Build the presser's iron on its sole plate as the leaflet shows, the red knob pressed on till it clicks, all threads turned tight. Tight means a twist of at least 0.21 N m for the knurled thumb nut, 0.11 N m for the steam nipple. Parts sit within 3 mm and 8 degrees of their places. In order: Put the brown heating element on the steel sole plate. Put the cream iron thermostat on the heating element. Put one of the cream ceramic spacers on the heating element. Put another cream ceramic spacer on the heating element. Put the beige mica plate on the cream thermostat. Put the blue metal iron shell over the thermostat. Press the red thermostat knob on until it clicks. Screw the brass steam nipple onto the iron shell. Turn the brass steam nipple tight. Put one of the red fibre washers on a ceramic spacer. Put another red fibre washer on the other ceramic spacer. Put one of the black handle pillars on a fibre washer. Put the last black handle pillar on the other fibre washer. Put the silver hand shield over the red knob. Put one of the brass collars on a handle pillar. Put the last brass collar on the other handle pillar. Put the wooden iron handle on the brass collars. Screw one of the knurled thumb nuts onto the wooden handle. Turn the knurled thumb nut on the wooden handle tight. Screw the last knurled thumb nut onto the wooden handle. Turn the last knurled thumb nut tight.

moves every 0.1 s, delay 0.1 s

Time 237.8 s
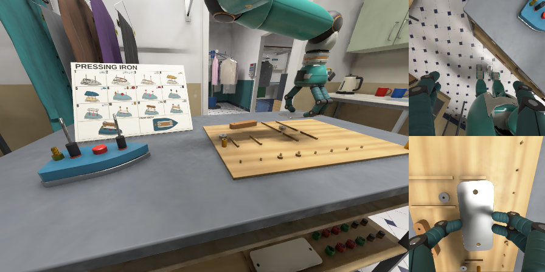C522 R579528363500600500525500403047t500468632i512532633m488532633e510462334 L432477233500600499562500579126t500575645i512426647m488426647e399448174 E448523

R448495487
R448494487499499501500
R448494487499499500500
R448494487499499500500
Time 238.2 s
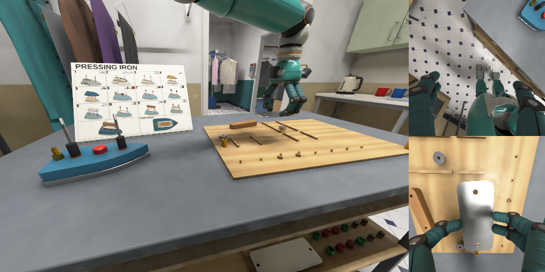C522 R553525356500600499527499404047t500468632i512532633m488532633e488459315 L432477233500600499562500579126t500575645i512426647m488426647e399448174 E448523

R448495487499498500500
R449494487
R449494487499499501500
R448494487499499501500
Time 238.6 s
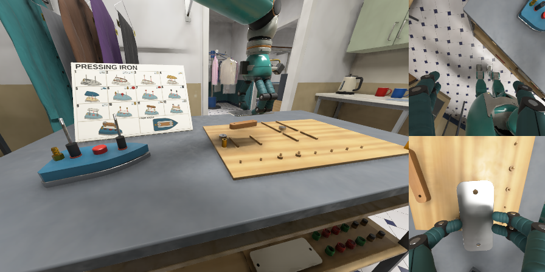C522 R534523351501600499529499404047t500468632i512532633m488532633e479459301 L432477233500600499562500579126t500575645i512426647m488426647e399448174 E448523

R448495488499498500500
R448495488
R448495487e491498463
R448494487500499501500e494497465
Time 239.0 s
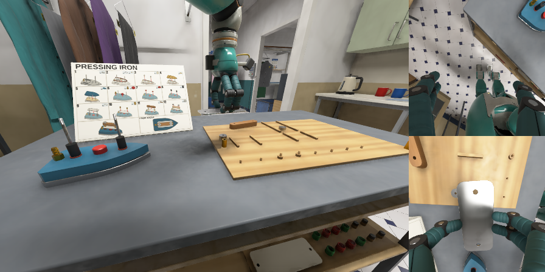C522 R508520345501600498531498405047t500468632i512532633m488532633e471459279 L432477233500600499562500579126t500575645i512426647m488426647e399448174 E448523

R449494487500498500500e496500469
R449494487499498500500
R448495487
R448494488500499501500
